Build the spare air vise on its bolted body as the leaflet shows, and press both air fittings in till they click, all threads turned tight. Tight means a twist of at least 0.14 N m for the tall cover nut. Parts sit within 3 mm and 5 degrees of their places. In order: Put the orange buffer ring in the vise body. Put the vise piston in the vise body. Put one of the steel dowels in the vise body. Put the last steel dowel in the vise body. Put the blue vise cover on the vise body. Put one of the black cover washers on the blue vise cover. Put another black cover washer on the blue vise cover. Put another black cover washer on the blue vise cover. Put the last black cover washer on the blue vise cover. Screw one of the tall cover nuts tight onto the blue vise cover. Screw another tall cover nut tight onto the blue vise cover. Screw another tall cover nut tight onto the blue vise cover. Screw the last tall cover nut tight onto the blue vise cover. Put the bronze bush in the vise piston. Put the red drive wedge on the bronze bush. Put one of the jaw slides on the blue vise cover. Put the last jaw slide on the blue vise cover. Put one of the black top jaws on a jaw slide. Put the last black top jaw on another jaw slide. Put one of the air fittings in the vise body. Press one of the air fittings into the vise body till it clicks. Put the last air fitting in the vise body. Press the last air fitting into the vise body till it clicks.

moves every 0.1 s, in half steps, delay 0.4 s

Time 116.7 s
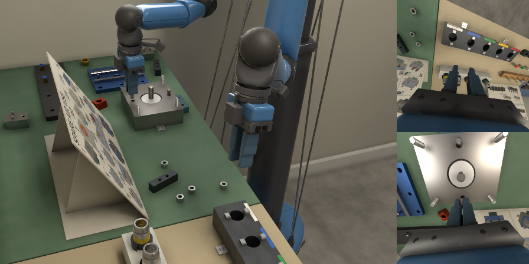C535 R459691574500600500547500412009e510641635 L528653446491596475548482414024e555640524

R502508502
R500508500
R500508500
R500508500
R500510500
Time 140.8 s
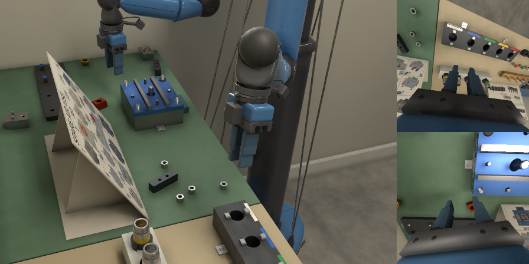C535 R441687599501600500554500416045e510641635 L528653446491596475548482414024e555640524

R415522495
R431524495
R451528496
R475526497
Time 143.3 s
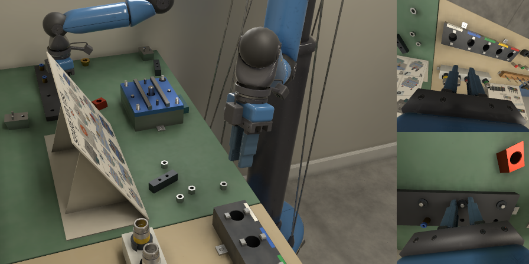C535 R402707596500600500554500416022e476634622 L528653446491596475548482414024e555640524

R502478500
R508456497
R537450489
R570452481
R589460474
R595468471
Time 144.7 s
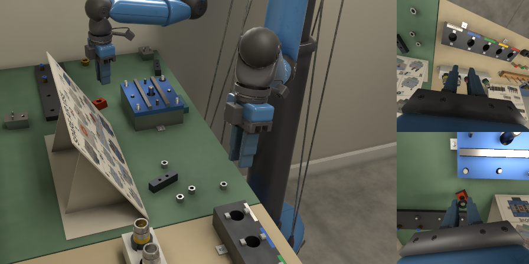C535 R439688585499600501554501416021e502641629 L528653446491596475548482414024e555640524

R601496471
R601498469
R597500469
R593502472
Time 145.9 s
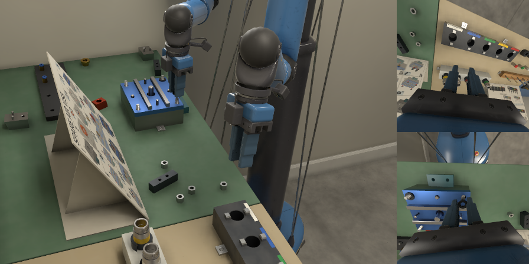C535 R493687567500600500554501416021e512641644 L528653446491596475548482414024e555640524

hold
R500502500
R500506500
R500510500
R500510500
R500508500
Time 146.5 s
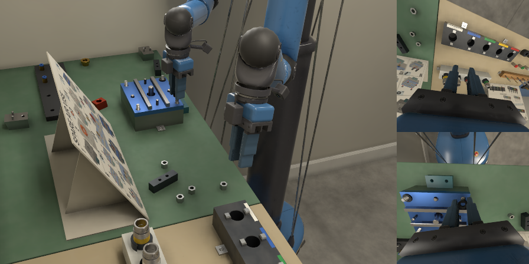C535 R493689567500600500554500416021e512641644 L528653446491596475548482414024e555640524

R500508500
R500510500
R500512498
R500510498
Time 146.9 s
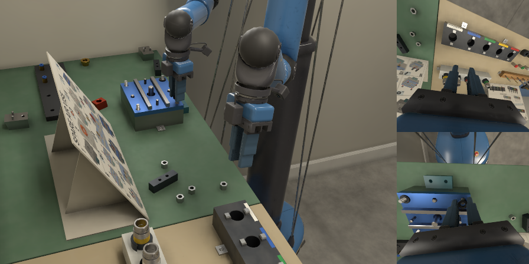C535 R493691567500600500554500416021e512641644 L528653446491596475548482414024e555640524

R500508498
R500508500
R500508500498500500500
R500508498
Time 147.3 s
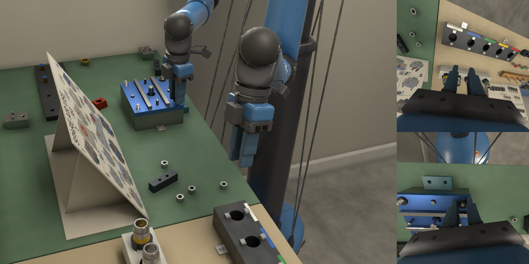C535 R493693567500600501554500416021e512641645 L529653446491596475548482414024e555640524

hold
hold
R500500500
hold
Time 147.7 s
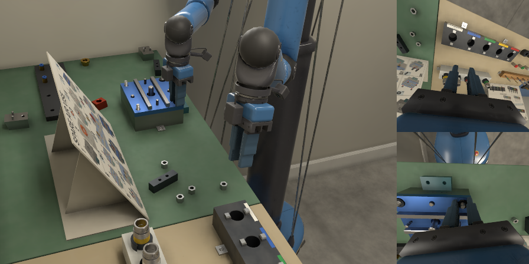C535 R494695567500600500554500416021e512640645 L528653446491596475548482414024e555640524

hold
hold
hold
hold
hold
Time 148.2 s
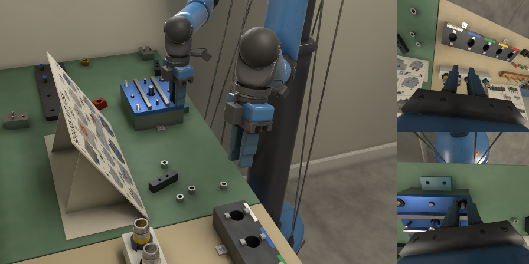C535 R494695567500600500554500416021e512640645 L528653446491596475548482414024e555640524

hold
R500500500500500500510
hold
hold
R500502498
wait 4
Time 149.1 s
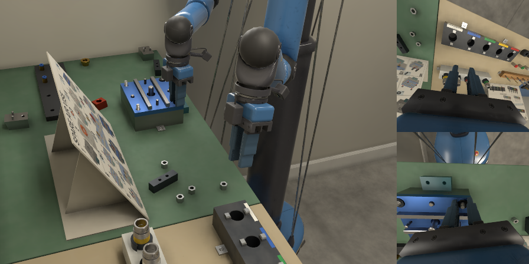C535 R494695567500600500554500416029e512640645 L528653446491596475548482414024e555640524

R498482500
R494462503500500500514
R474454514500502500500
R449458527500504500500
R428474538500504500500
R415492544500504500500
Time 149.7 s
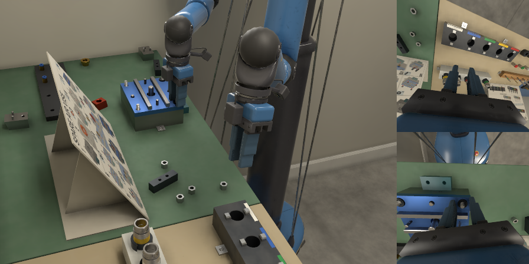C535 R493693567500600500554500416031e512640645 L528653446491596475548482414024e555640524

R409500544500506502500
R409500544502506502500
R409502544502506502500
R409504544500506502500
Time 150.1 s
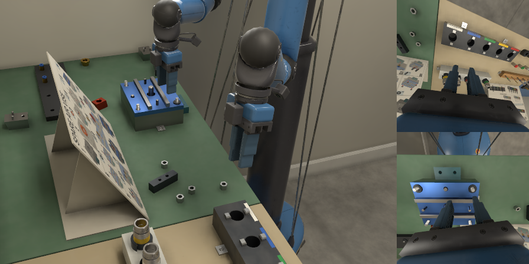C535 R483685572500600500552499415045e514640645 L528653445491596475548482414024e555640524

R409504544500506502500
R409506546502504502500
R409510544502504502500
R409512544500506502500
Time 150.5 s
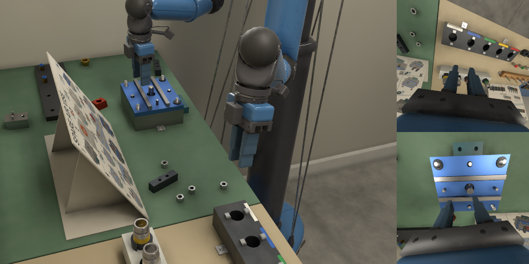C535 R463685582501600500549499413045e516641641 L528653446491596475548482414024e555640524

R409514544500506502500
R409516544502506502500
R411518544502506502500
R411518544
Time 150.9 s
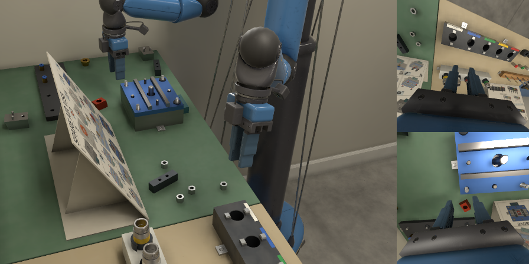C535 R444686592501600500545499411045e510641634 L528653446491596475548482414024e555640524

R411518544500504502500
R411518544500506502500
R413516542502506500500
R418516539502506500500
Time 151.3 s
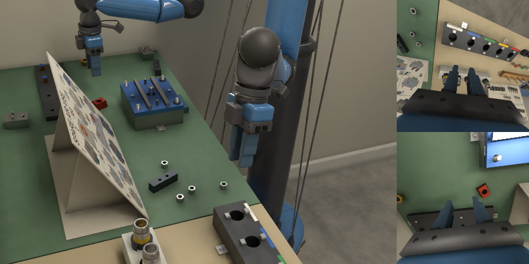C535 R424690602500600500541499409045e498640630 L528653446491596475548482414024e555640524

R436520533500504502500
R455524524
R475524511500502502500
R490520503
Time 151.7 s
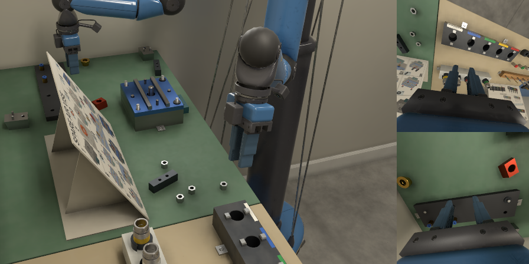C535 R405694612501600500538500407045e483637628 L528653446491596475548482414024e555640524

hold
R500502500
R500500500
hold
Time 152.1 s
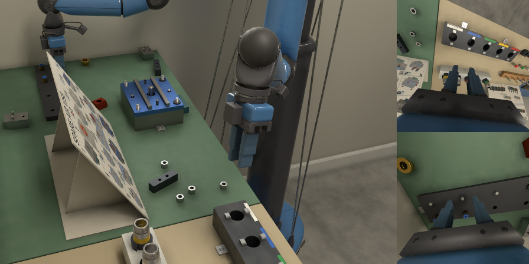C535 R394699617501600500536500407045e473633629 L528653446491596475548482414024e555640524

hold
R502514500
R502530500
R502530500
R500520500
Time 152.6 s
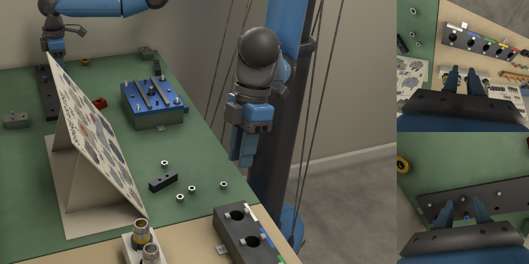C535 R394701617500600500535500406045e473633629 L528653446491596475548482414024e555640524

R500510500
hold
hold
R500500500500498500466
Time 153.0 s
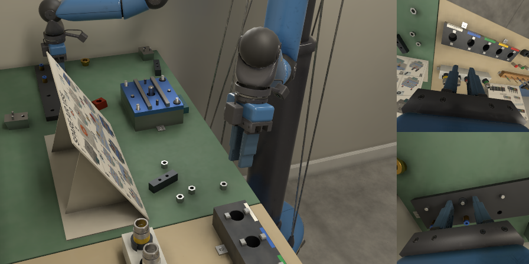C535 R394705617500600500535500406045e472633629 L528653446491596475548482414024e555640524

hold
hold
hold
hold
hold
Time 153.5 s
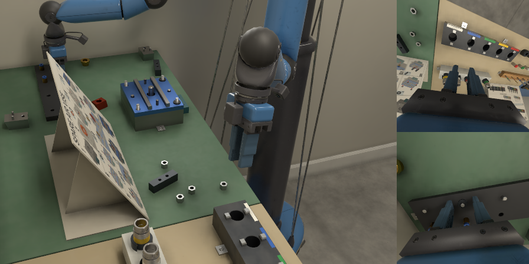C535 R394707617500600500536500407045e472633629 L528653446491596475548482414024e555640524

hold
hold
hold
hold
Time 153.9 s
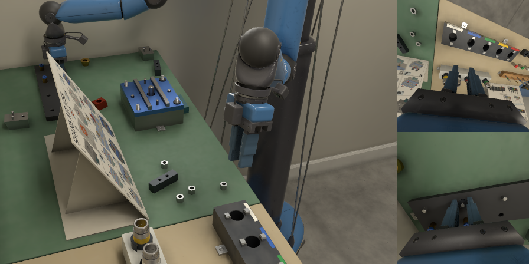C535 R394707617500600500536500407022e472633629 L528653446491596475548482414024e555640524

R502478500
R510456497
R540452483
R572456468
R590464460
R595472457
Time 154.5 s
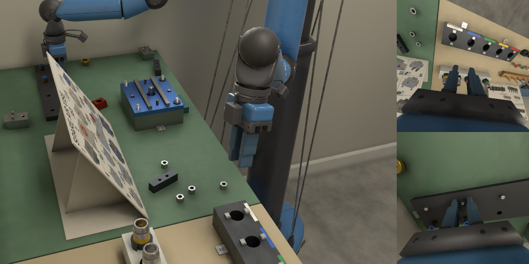C535 R394703617500600500536500407022e472633629 L528653446491596475548482414024e555640524

R597476457
R597478457
R597478457
R597478457
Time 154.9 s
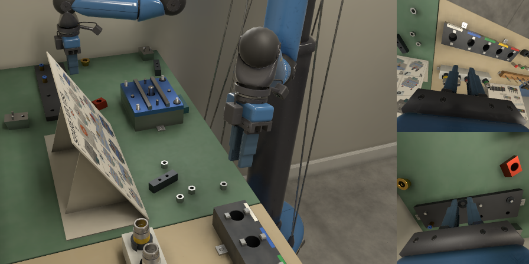C535 R410694610499600500536500407022e486638629 L528653446491596475548482414024e555640524

R597478457
R592480460
R578488465
R561498472
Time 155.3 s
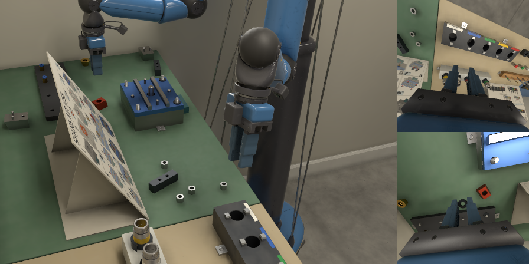C535 R431689600499600500536501407022e502641631 L528653446491596475548482414024e555640524

R534512483
R513520494
R504514499
hold
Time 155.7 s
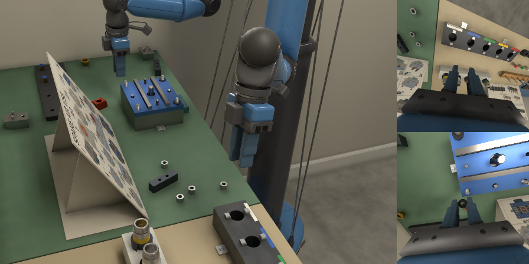C535 R449685592499600500536501407022e513641637 L529653446491596475548482414024e555640524

R500500500
hold
hold
R500502500
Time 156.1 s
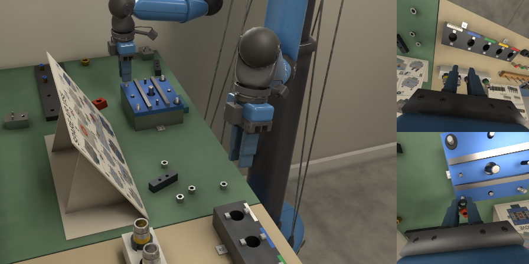C535 R452688590500600500536500407022e515641639 L528653446491596475548482414024e555640524

R500506500
R500510500
R500510500
R500508502
R500508500
